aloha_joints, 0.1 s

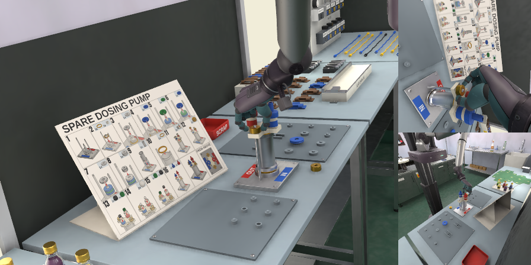R joints -51 81 -31 112 20 -36 3, 491 50 963, 18 -48 -86, 94 34 0, 18, tips 18 23 124, 16 67 125, 7 45 62, -10 43 56, -22 42 51. Torso joints 975. Base. Camera -13 1120 1369, 50 -80 -32, -86 -49 -13
[-0.895, 1.418, -0.541, 1.961, 0.342, -0.620, 0.057, 0.19, 0.018, 0.023, 0.124, 0.016, 0.067, 0.125, 0.007, 0.045, 0.062, -0.010, 0.043, 0.056, -0.022, 0.042, 0.051, 0.975, 0.000, 0.000, 0.000]

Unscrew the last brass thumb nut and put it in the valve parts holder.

[-1.147, 1.546, -0.752, 1.814, 0.885, -0.051, 0.099, 0.18, 0.019, 0.024, 0.124, 0.016, 0.068, 0.125, 0.007, 0.045, 0.062, -0.010, 0.043, 0.056, -0.021, 0.041, 0.052, 0.975, 0.000, 0.000, 0.000]
